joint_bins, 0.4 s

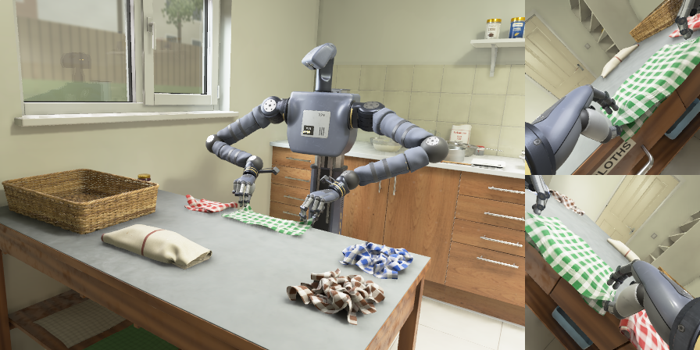R joints 25 57 -70 131 -21 -58 80, 445 -150 25, 42 10 -90, 88 21 43, 28, tips 15 25 124, 23 68 125, 6 68 125, -10 40 65, -22 40 58. L joints 63 57 -107 123 -20 -44 96, 478 130 25, 39 -20 -90, -80 41 -43, 27, tips 15 -25 125, 24 -68 126, 6 -68 125, -10 -41 66, -22 -39 59. Torso joints 680. Base. Camera 1751 604 463, -87 -45 -21, -47 88 4

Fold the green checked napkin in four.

126 130 128 130 126 127 129 91 128 125 128 128 131 129 128 131 128 128 128 128 129 127 130 124 130 129 130 121 127 130 90 128 131 128 128 125 128 128 125 128 128 128 128 128 128 128 128 128 128 128
